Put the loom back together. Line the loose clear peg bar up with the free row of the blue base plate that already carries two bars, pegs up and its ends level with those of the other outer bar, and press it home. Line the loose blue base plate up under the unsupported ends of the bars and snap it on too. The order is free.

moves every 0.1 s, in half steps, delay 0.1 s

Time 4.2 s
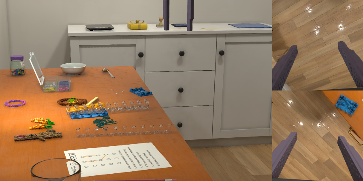C513 R534539623501600491423506563080e527447673 L624522492495600499524503597080e670464528

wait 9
R488492500496504506500e500486502 Le500500500
R472484501492510512500e502472506 Le500500500
R450472501487518520500
R436464504483524526500
R432460504481524529500
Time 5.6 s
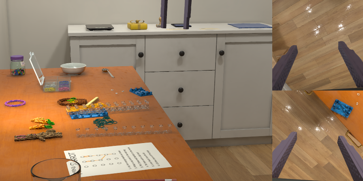C513 R529537623494599487426504567080e527443673 L624522492495600499524503597080e670464528

R432458502481524531500
R432458504481524531500
R432458504479524531500
R438462504481522527500e516484518
R442464504483520524500e519498521
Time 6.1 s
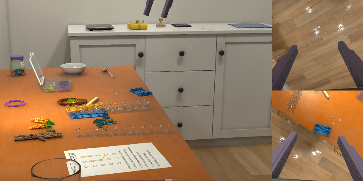C513 R513527624466591476441499581080e530432676 L624522492495600499524503597080e670464528

R454472503487516520500e514504518
R466480503490512514500e510504514
R482488501496508508500e504502508
R492494500498504504500
hold
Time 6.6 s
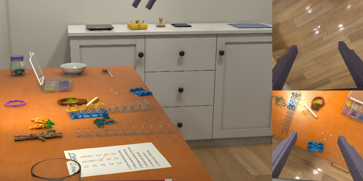C513 R503521624450582472451500587080e533432680 L624522492495600499524503597080e670464528

hold
hold
R500502500 L500502500
R500510500e498508498 L500508500e500508500
R500520500e498518498 L500518500e500518500
R500530500e500528500 L500530500e500530500
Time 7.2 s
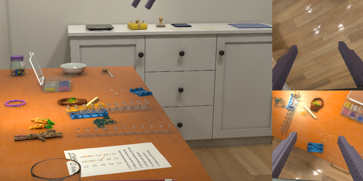C513 R503521624450582472452500588080e533432680 L624523492495600499524503597080e670465528

R500536500e502538500 L500540500e500540500
R500546500e500546500 L500548500e500548500
R500556500e498554498 L500556500e500552502
R500558500e496556498 L500558500e500552502
R500556500e498554498 L500556500e500550502
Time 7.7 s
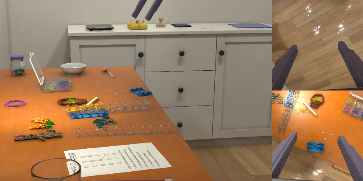C513 R503531624450582472452500588080e533442680 L624533492495600499524503597080e670474528

R500550500e500550500 L500550500e500548500
R500548500e500548500 L500548500e500548500
R500546500e500546500 L500546500e500546500
R500546500e500546500 L500546500e500546500
R500546500e500546500 L500546500e500546500
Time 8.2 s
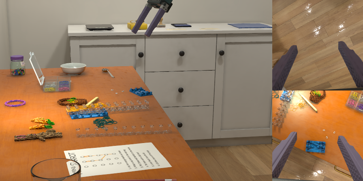C513 R503544624450582472452500588080e532454679 L624545492495600499524503597080e670486528

R500544500e500544500 L500544500e500546500
R500544500e500544500 L500544500e500546500
R500546500e500546500 L500546500e500546500
R500544500e500546500 L500544500e500546500
R500548500e500548500 L500546500e500546500
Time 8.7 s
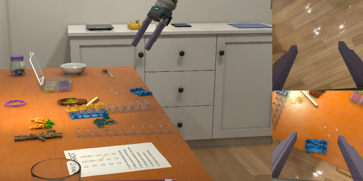C513 R503555625450582472452500588080e532465679 L624556492495600499524503597080e670498528

R500544500e500544500 L500544500e502546500
R500548500e500548500 L500548500e500548500
R500548500e500548500 L500548500e500548500
R502548500e500548500 L500548500e500548500
R500546500e500546500 L500548500e502546500
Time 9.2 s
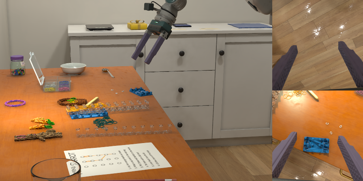C513 R503566624450582472452500588080e532477679 L623568492495600499524503597080e670509528

R500548500e500548500 L500548500e500548500
R500548500e500548500 L500548500e500548500
R500548500e500548500 L500546500e500548500
R500544500e502546502 L500544500e500546500
R500540500e502542502 L500538500e502544500
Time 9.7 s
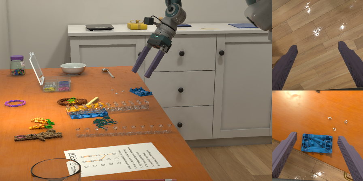C513 R503578624450582472452500588080e532488679 L623579492495600499524503597080e670520528

R500530500e504532504 L500530500e502538498
R500520500e504522502 L500520500e502526500
L500510500
hold
R500502500
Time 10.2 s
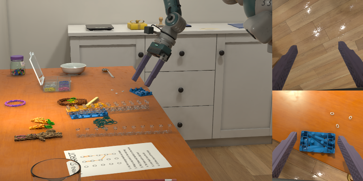C513 R503584624450582472452500588080e533495680 L624586492495600499524503597080e670528528

hold
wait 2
R498512500
R498524500
R498530500
R500526498
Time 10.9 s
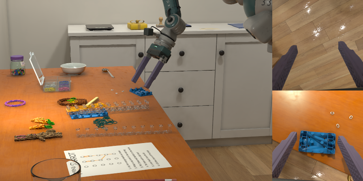C513 R502586625450582472452500588080e532497679 L624586492495600499524503597080e670528528

R500520500
R500514500
R500508500
R500504500
hold
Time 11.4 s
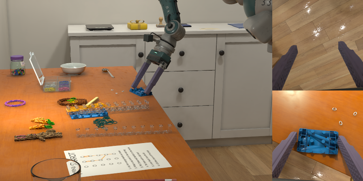C513 R502591624450582472452500588080e531500678 L624586492495600499524503597080e670528528

hold
hold
R500500500500500500486
hold
hold
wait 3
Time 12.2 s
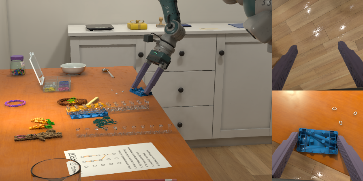C513 R502591624450582472452500588076e531500678 L624586492495600499524503597080e670528528

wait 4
Re504506506
R500496500
R500468498
R500440500
R500444500
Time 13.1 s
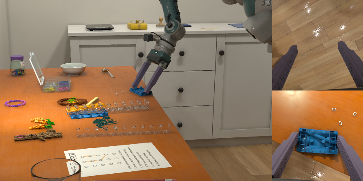C513 R502589624450582472452500588076e532500680 L624586492495600499524503597080e670528528

hold
hold
hold
hold
Re504506506
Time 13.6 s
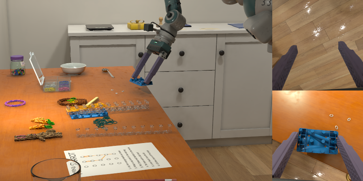C513 R502582624450582472452500588076e534495681 L624586492495600499524503597080e670528528

Re508514512
Re510516516
Re510516516
Re510518514
hold
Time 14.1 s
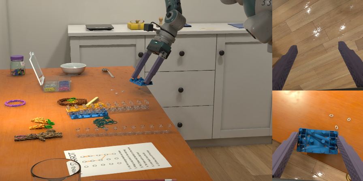C513 R502582624450582472452500588076e536497684 L624586492495600499524503597080e670528528

Re510514514
Re512520514
R500498498500498500500
R500498492498492502500
R500496484496484506500
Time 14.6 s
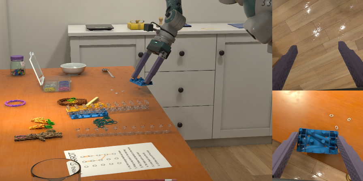C513 R502582624450582472451500587076e539501687 L624586492495600499524503597080e670528528

R501496474492472510500
R503494468490464512500
R505492464490462512500
R503492462488462512500
R503492462488460512500
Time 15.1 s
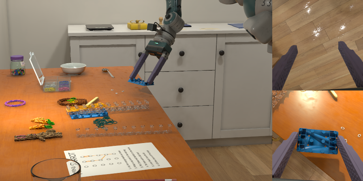C513 R503580617452575454431500572076e540501687 L624586492495600499524503597080e670528528

R505492462486460510500
R505490460486460508500
R505492458486462508500
R503492454488460506500
R503492454488460506500
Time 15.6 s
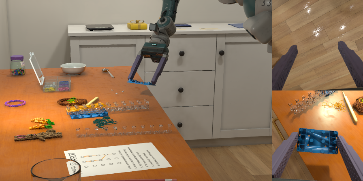C513 R504579607466565432411500546076e540503687 L624586492495600499524503597080e670528528

R505492448488460504500
R504494442488460504500
R504496432492460502500
R504496424496460500500
R506498420504468500500
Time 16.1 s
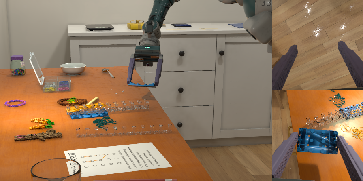C513 R505577593489558419401500513076e533508682 L624586492495600499524503597080e670528528

R506502420510476500500
R506506422516486500500
R504508426520494499500
R500506432522500501500
R500508436524504501500
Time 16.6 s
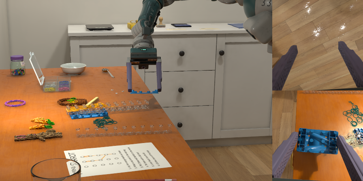C513 R507578574503567426400501497076e523511666 L624586492495600499524503597080e670528528

R498512432528508501500
R500514430530512501500
R499520448522510501500
R499524472514508500500
R500518492
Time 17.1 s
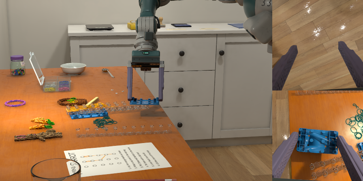C513 R507582560498581441400500503076e518510646 L623586492495600498524503597080e670528528

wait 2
R500500500
hold
R500508502
R498518502
R498528504
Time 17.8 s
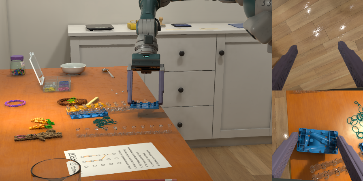C513 R507584559498582442400500504076e518510643 L624586492495600499524503597080e670528528

R498532506
R498528506
R498520508
R498512508
R496506510
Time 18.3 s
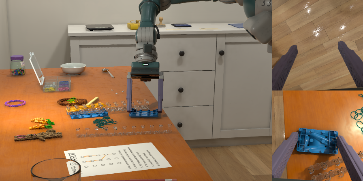C513 R506590560498582442400500504076e518513642 L624586492495600499524503597080e670528528

hold
hold
R500500500
hold
hold
R500500500500500500510
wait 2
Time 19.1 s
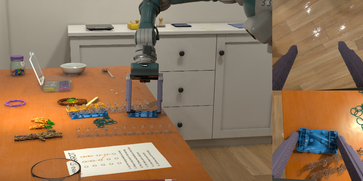C513 R506591562498582442400500504076e518513643 L624586492495600499524503597080e670528528

hold
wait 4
R500486500
R500476500
R500478500
hold
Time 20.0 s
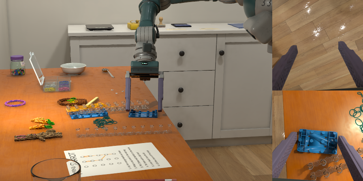C513 R506589562498582442400500504080e518513644 L624586492495600499524503597080e670528528

hold
hold
R500488500500500500479e500488504
R498476502e498484504
R490468506500494500500
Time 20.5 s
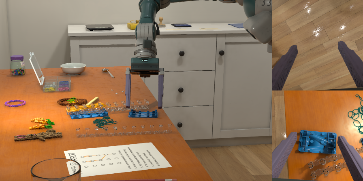C513 R506586562498581442400500504080e518512644 L624586492495600499524503597080e670528528

R480470515498488500500
R469478523498480500500
R459490531496474500500
R455498535496470500500
R455500535496470500500
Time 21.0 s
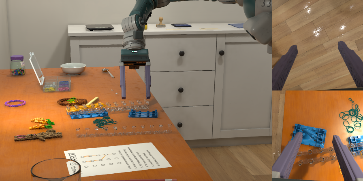C513 R499581567506581441400500490059e518511648 L624586492495600499524503597080e670529528

R461500531496470500500
R467504525496474500500
R478512517496484500500
R490518508
R496516502
